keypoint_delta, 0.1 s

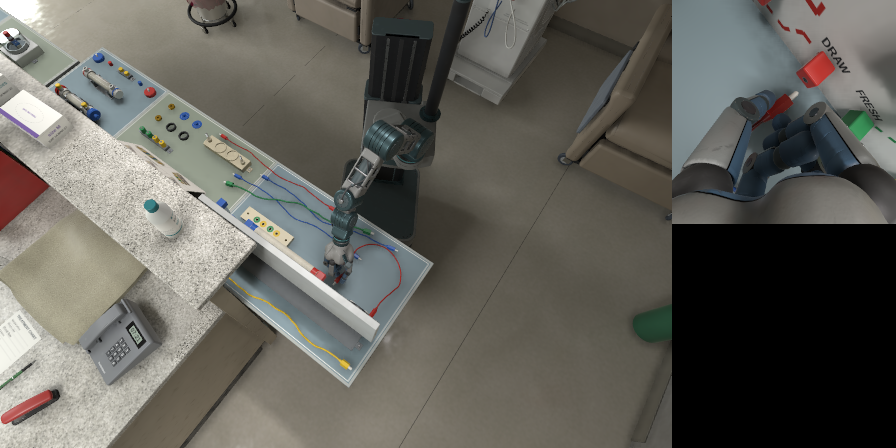R -38 1402 429, -13 86 -49, -87 14 47, 3, tips 0 -27 167, -17 0 124, 0 -5 144, 23 0 95. Base. Camera 2247, -3 91 41, 100 3 0

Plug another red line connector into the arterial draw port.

R500500499495501502503499497t500515496i496500496m500485486r501500504 B500500500
